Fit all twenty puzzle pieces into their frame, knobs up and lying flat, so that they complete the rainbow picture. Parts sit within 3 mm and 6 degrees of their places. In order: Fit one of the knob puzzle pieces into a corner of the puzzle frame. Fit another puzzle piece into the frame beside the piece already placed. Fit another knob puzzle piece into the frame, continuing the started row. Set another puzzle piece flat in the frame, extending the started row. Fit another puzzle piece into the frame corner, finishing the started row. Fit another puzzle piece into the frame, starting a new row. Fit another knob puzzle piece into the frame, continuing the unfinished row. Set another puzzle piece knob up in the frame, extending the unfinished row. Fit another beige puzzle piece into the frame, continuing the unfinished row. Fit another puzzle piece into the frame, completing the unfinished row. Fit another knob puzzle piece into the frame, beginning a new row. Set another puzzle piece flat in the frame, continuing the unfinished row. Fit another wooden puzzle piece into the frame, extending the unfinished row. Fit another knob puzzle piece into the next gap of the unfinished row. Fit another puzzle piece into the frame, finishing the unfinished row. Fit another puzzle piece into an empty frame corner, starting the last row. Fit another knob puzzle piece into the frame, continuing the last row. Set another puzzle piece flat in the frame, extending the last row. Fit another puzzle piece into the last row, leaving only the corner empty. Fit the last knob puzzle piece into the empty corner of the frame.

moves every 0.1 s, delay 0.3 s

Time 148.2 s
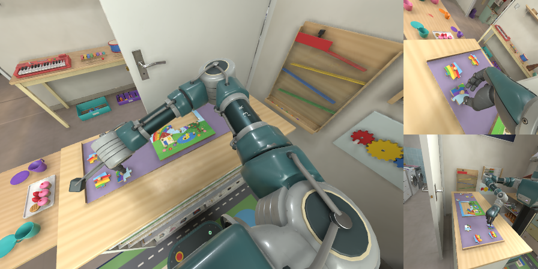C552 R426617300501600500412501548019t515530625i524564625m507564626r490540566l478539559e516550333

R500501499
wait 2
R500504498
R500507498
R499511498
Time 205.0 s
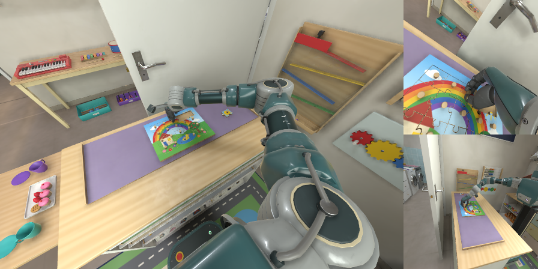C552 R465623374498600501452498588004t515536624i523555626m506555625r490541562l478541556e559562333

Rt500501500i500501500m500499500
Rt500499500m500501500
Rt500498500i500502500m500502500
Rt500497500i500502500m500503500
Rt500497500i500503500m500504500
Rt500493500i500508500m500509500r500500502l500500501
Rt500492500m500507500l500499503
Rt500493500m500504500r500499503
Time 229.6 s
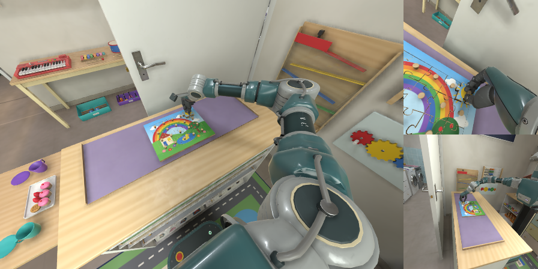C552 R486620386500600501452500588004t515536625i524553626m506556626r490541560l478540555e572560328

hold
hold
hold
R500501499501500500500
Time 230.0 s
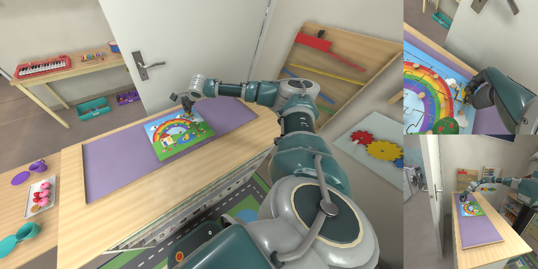C552 R486620386500600500452500588004t514536624i524553626m506556626r490541560l478540555e572560328

R500501500502500501500
R500502499e501496500
R500502499e500498500
Re500499500
hold
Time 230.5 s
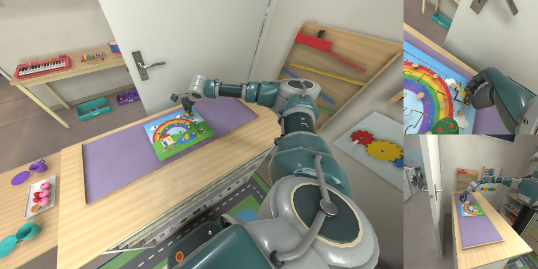C552 R486620387499600502452498588004t514536624i524553626m506556626r490541560l478540555e573560328

hold
hold
hold
R500501498500501500500t501506499
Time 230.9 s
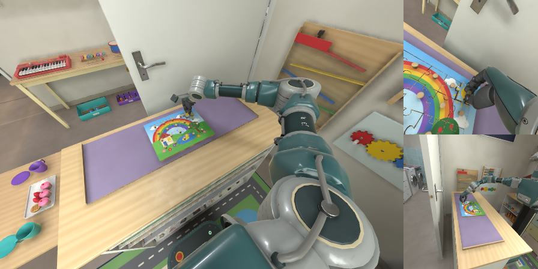C552 R486621387499600502452498588004t514536624i524553626m506556626r490541560l478540555e573559328

R500501498501502500500
R499502498
hold
R500503499
R500504499
R500504499
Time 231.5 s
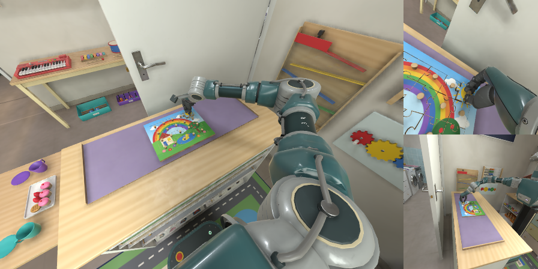C552 R486621386499600503454497588003t515536625i524553626m506556626r490541560l478540555e573560328

R499504499
R499504499
R500503499500499499500
hold
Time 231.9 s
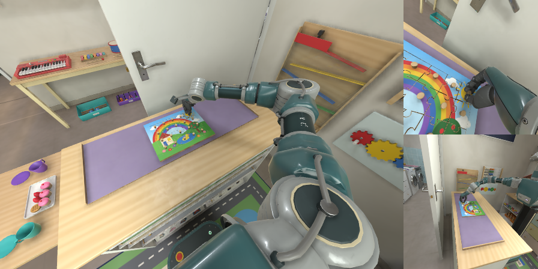C552 R486622387499600503454497588003t515536625i524553626m506556626r490541560l478540555e572560328

R500501499500500500500
hold
hold
Rt500503499i500499500m500498499
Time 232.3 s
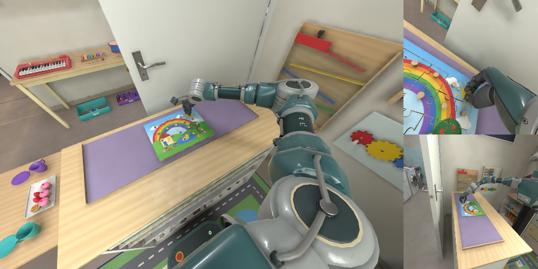C552 R486623387499600502453498588003t514536625i524553626m506556626r490541560l478540555e572560329

Rt500499500i500499500m500499500
Ri500501500m500501500
Rt500498500i500502500m500502500
Rt500498500i500504500m500503500
Rt500497500i500504500m500504500
Rt500491500i500508499m500509500r500500502l500500501
Rt500490500i500512499m500509500l500499503
R500501498t500490500i500511500
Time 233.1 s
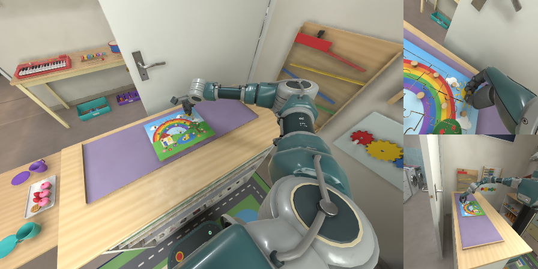C552 R486623387499600502453498588006t515535624i524554626m506557626r490541560l478540555e572560328

Ri500504501m500501500r500500502l501499503
R499496498t501499501m500498500r500499504
R499488499498500500500t501505500i500499500r500499503
R502480499498499500500t501508499m500498499r500500499l500500498
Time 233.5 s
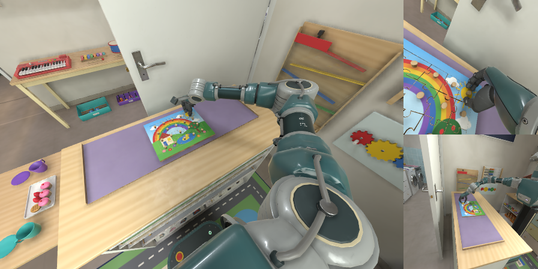C552 R486623387499600502453498588024t515527624i524566625m506566625r490541562l478540558e572560328

R509478497499498499500t500507499i500499499m500498499r500500497
R518477495500496500500t500501500i500498500m500499500r500500501l500500501
R529476494500493500500t500501500i500497500m500499500r499500500l501500500
R538474493500491500500t500497501i500499501m500501501r500500502l500500502
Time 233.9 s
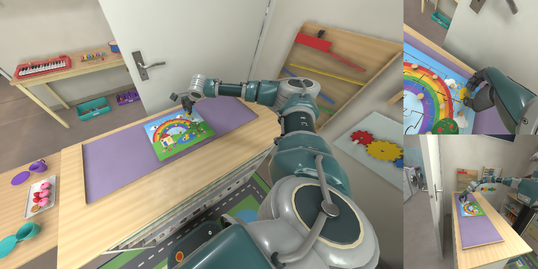C552 R486619386500600500453500588021t515529624i524566625m506564625r490540565l479539559e573559328

R544476492500489500500m500501500r500500501
R546478491499489500500i500501500
R546480491499489500500
R546482491500488501500
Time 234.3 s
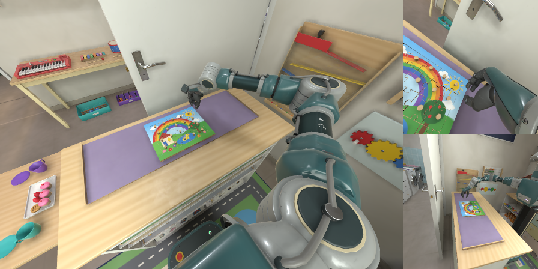C552 R498608385500600501445500583017t515532624i524564625m506563625r490540565l479539559e584555322

R547483491500488501500
R543485492500490500500
R535488494500492500500
R524492496500494500500
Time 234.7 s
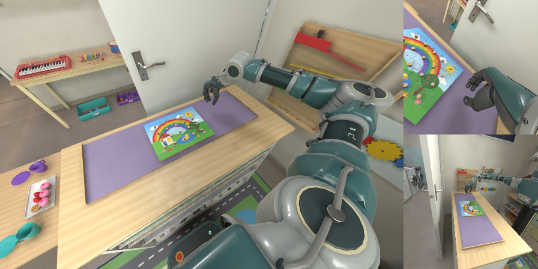C552 R521598381499600501429499571020t515530625i524564625m506564625r490540566l478539560e602553307

R514496497499496499500
R506498497
hold
R501500498
